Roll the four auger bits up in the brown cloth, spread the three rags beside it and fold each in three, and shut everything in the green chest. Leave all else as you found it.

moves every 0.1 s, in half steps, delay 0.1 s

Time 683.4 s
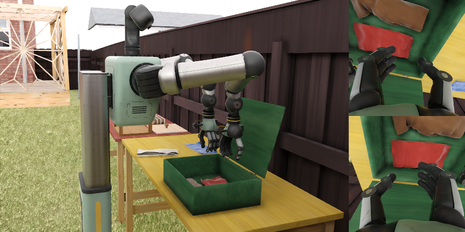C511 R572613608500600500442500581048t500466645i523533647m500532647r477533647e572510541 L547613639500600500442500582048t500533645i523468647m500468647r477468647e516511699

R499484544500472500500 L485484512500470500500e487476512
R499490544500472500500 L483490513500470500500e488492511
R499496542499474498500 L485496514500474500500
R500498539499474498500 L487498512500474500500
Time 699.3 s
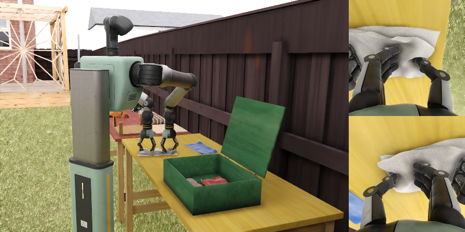C511 R497659774499600500400499493053t500462645i523533648m500533648r477534648e526540722 L462658771501600500400501492055t500537646i523466648m500465647r477466648e407541795

R506498498501498502500 L491498498i500492499
R506498498 L493500498
R508498498t500498500 L493500498
R508498498 L493498498499502498500t500501500m500499500
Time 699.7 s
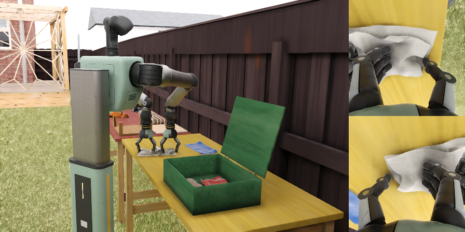C511 R499659774498600500400498492070t500455645i523543647m500544647r477543647e527540722 L460658771501600500400501492071t500545645i523457647m500457647r477456647e406541795

R506500498 L491498498
R506500498 L491500498
R506502498 L493502496
R508502498501500502500 L493502496
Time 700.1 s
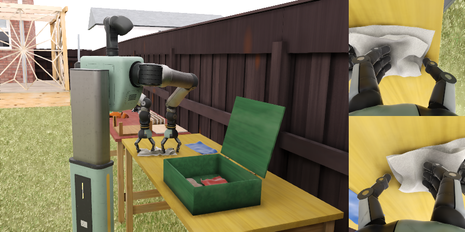C511 R500659774498600500400498492072t500455645i523544647m500544647r477544646e527540721 L459659771502600500400502493072t500545645i523456647m500456647r477456647e404541796

R505502497 L493502498
R508500498 L493502498
R506500498 L491502498
R506500498 L489502499499500498500r500501500
